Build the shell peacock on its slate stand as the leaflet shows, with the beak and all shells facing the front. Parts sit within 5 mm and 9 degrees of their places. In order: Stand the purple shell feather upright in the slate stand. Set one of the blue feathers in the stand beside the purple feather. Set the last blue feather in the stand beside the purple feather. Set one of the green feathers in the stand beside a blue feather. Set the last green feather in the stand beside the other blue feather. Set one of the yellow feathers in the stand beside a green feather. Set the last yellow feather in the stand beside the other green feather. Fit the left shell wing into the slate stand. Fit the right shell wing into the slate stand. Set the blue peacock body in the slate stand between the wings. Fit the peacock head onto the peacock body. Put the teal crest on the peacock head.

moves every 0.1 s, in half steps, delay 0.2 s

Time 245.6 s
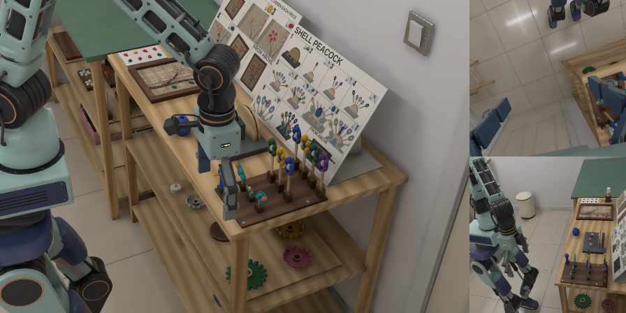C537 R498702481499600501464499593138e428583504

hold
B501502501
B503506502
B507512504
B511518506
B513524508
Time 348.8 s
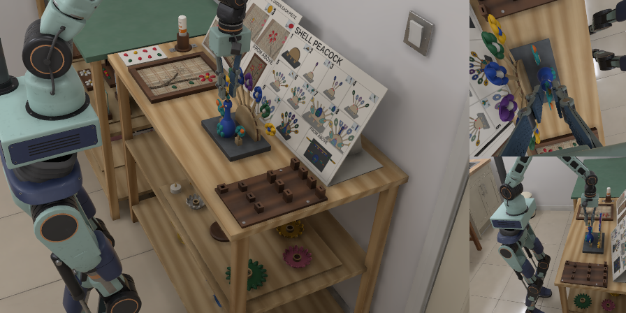C537 R502726618496600498410496456019e456596577

R499444496500500500510
R487430476
R471432452499502501522
R463442435
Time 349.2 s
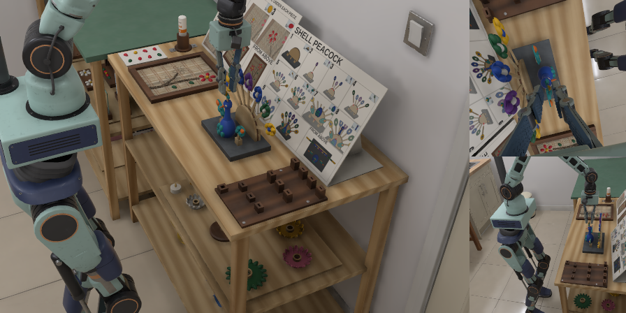C537 R502718617497600498410496456019e449591574

R457450427501500501534
R455454425
R457454427499500501532
R465464441
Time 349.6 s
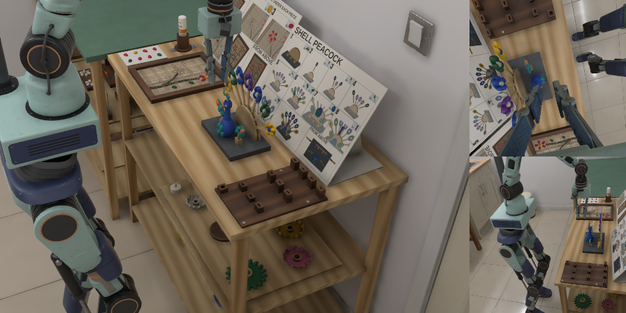C537 R493705602497600499410497457034e431582566

R476474459
R487486476
hold
hold
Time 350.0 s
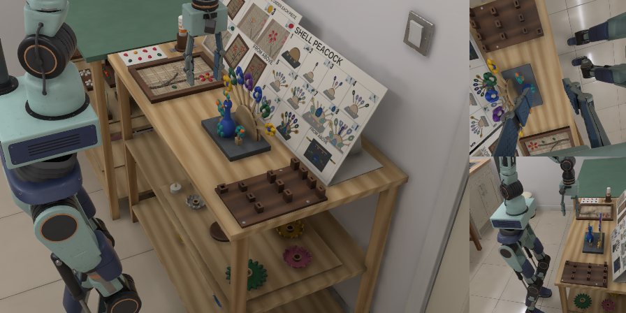C537 R487698591497600498410497456060e420579565

hold
hold
hold
hold
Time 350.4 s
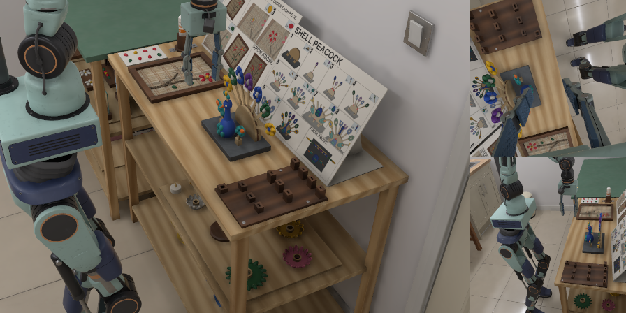C537 R486698590496600498410496457060e420579565

hold
hold
hold
hold
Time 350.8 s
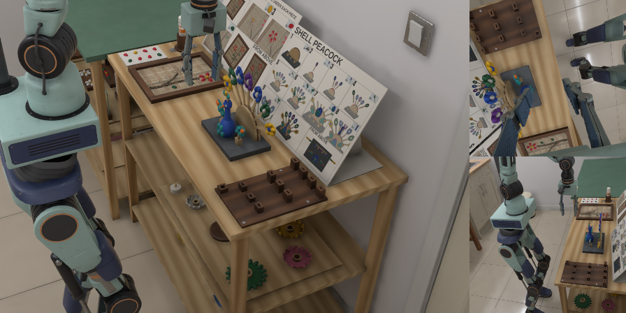C537 R486698590496600498410496456060e420579565

hold
hold
hold
hold
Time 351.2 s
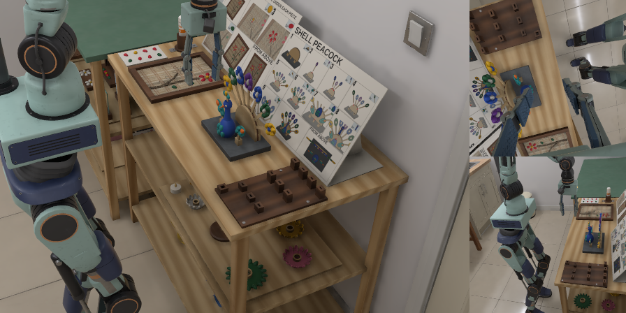C537 R486698590496600498410496456060e420579565

done
